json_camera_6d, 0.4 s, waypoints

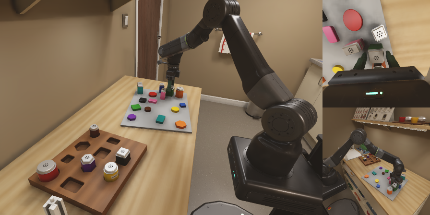R 58 -124 1099, -8 87 49, 31 -45 84, 56. Camera 497, 8 -86 -50
{"arm": {"position": [0.058, -0.124, 1.099], "rotation": [-0.948, -0.220, 0.229, 0.307, -0.448, 0.840], "gripper": 0.056}}

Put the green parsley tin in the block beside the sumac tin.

{"arm": {"position": [0.058, -0.118, 1.102], "rotation": [-0.948, -0.221, 0.229, 0.307, -0.449, 0.839], "gripper": 0.056}}
